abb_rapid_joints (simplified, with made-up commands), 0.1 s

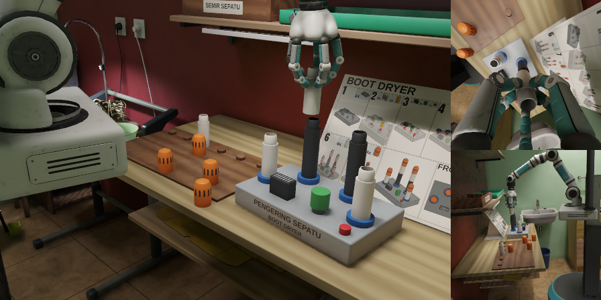R joints 0 21 98 0 54 70, 624 1 1060, 11 -1 -99, 35 -94 4, 31, tips 0 -23 146, 22 -7 146, 14 19 146, -14 19 146, -22 -7 146. Torso joints 693. Base. Camera -1 -692 1254, 47 80 -37, 87 -50 1
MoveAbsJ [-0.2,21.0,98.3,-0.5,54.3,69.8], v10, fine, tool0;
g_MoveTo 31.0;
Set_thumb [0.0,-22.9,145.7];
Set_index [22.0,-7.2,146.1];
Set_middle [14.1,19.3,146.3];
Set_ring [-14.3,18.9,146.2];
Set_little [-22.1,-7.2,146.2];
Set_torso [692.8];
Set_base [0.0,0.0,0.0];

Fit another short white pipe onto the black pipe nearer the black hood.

MoveAbsJ [0.6,21.6,98.1,-0.3,53.9,68.8], v100, fine, tool0;
g_MoveTo 16.5;
Set_thumb [0.0,-9.3,138.6];
Set_index [2.1,-0.6,134.3];
Set_middle [0.0,2.3,134.3];
Set_ring [-0.8,1.8,134.7];
Set_little [-1.5,-0.5,134.2];
